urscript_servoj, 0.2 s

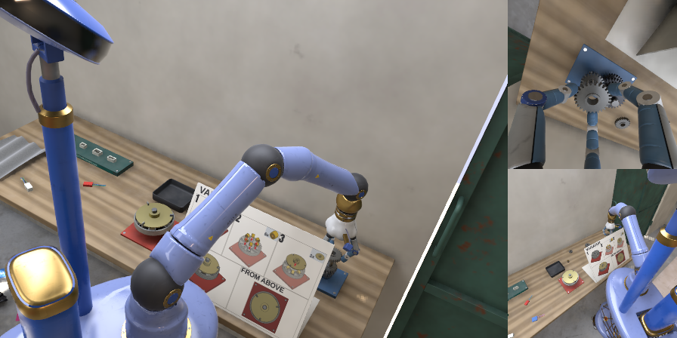R joints -8 48 -18 75 15 59 -127, 624 -23 115, 0 0 -100, -42 91 0, 51, tips 0 -33 146, 29 18 146, -29 17 146. Torso joints 589. Base. Camera -274 -616 1130, 54 60 -59, 79 -59 12
servoj([-0.1475, 0.8293, -0.3146, 1.3157, 0.2681, 1.0337, -2.2122])
rq_move(163)
set_thumb([0.000, -0.033, 0.146])
set_index([0.029, 0.018, 0.146])
set_middle([-0.029, 0.017, 0.146])
set_torso([0.589])
set_base([0.000, 0.000, 0.0000])

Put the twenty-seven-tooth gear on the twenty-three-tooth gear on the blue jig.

servoj([-0.1468, 0.8322, -0.3125, 1.3226, 0.2684, 1.0243, -2.2137])
rq_move(190)
set_thumb([-0.001, -0.020, 0.142])
set_index([0.014, 0.010, 0.141])
set_middle([-0.012, 0.009, 0.140])
